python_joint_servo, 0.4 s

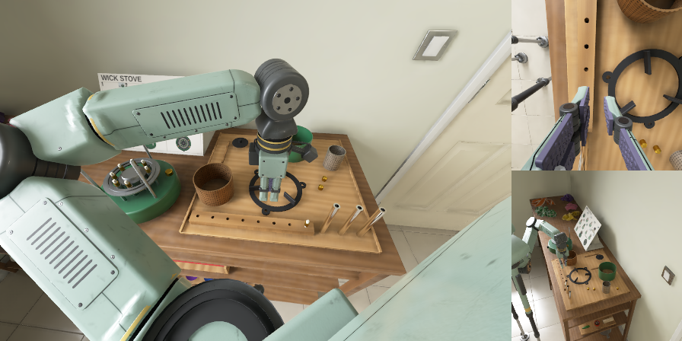R joints -34 112 61 131 55 95 17, 452 -195 153, 1 0 -100, 85 -53 1, 18. Torso joints 606. Base. Head -28 46. Camera 227 -38 507, 61 -33 -72, -47 -88 0
arm.servo_j([-0.595, 1.962, 1.063, 2.294, 0.954, 1.659, 0.296])
arm.gripper.move(0.018)
torso.move(0.606)
base.move(0.000, 0.000, 0.000)
head.move(-0.488, 0.804)

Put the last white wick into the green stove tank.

arm.servo_j([-0.258, 1.945, 1.112, 2.301, 0.997, 1.630, -0.030])
arm.gripper.move(0.022)
